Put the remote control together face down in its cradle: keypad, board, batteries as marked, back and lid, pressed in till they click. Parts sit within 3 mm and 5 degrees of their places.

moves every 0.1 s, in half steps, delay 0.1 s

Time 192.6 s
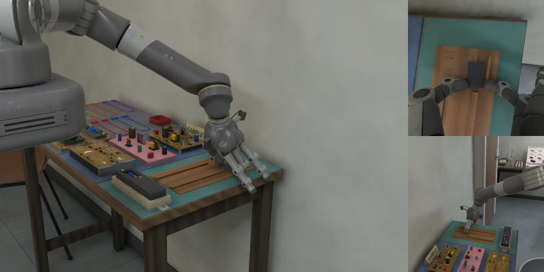C519 R521628551517592535570514430032t500471657i530625657m500526659r470623659e424515516

Rt500504500m500496501
Rt500498500m500500501
Rt500500499i500497503m500497499r500500499
Rt500501498i500493506m500496498r500496503
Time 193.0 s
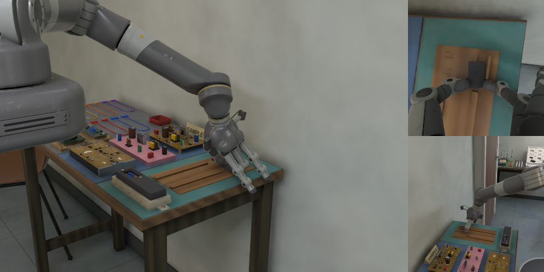C519 R521628550517592535570514430027t500474658i530625657m500524660r470622659e424515516

Rt500503499i500493506m500496499r500494505
Ri500492506r500495504
Ri500492506r500497502
Ri500492506
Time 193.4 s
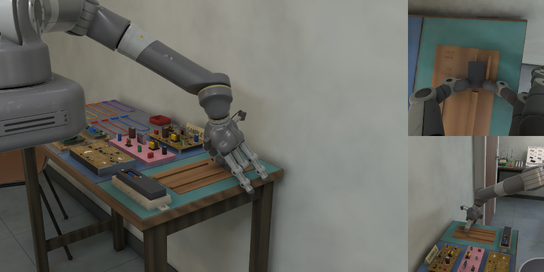C519 R521628550517592535570514430027t500474658i530618663m500524659r470614666e424515516

Ri500492505r500498501
R498500502i500493505
R496494501502500502500i500494504
R488482500499502504500i500495503m500496499
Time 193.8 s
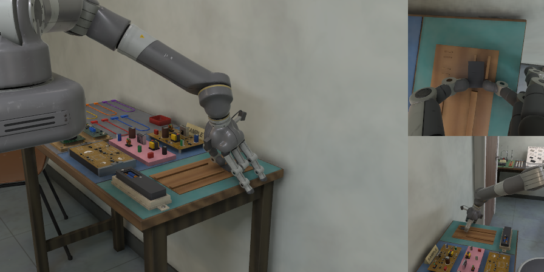C519 R521628550517592535570513430026t500474658i530608670m500523659r470611668e424515516

R478470496497506504500i500498501
R457462489493514505500
R435462479486522507500t500503499i500499500m500495498r500503498
R414464470480530508500e416458489
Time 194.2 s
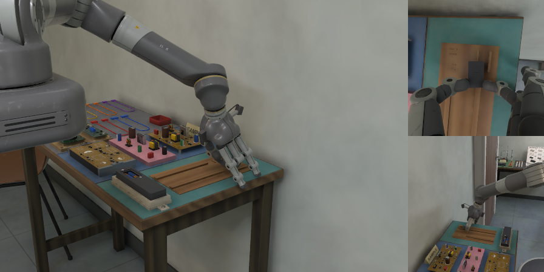C519 R516623549516594531566513426026t500474658i530604672m500524660r470607671e419509516

R399468463476536509500i500498501e406462483
R393472462476542507500i500497501
R397476463476548505500
R407484465481554504500e442460476
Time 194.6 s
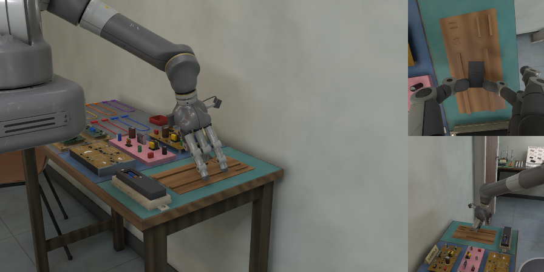C519 R495616541516598511543504410026t500474658i530602673m500523660r470608670e400499512

R418492469483558503500e455466479
R428496473486562499500e455488481
R431500476488564498500e456504483
R433504476491564496500
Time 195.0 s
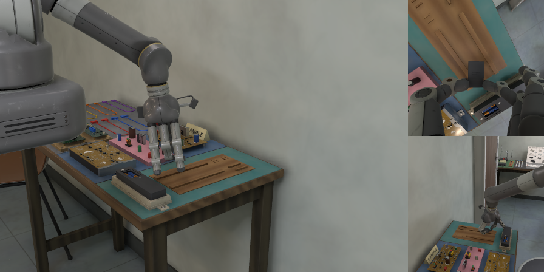C519 R477613534516598493500492400026t500474658i530600674m500523660r470608670e388493507

R436504475491564492500
R436504475490564490500
R437506477490562488500
R441508480491560486500
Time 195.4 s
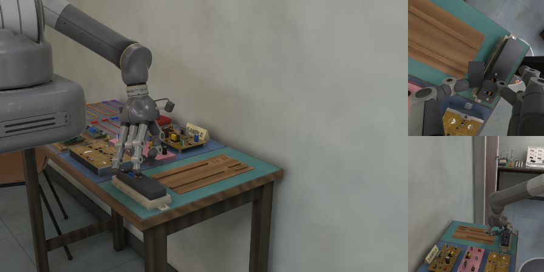C519 R464614529515597480458488410026t500474658i530600674m500523660r470608670e378494503

R453512482493550486500
R466514487494534491500
R483512493497518495500
R495510497498506500500
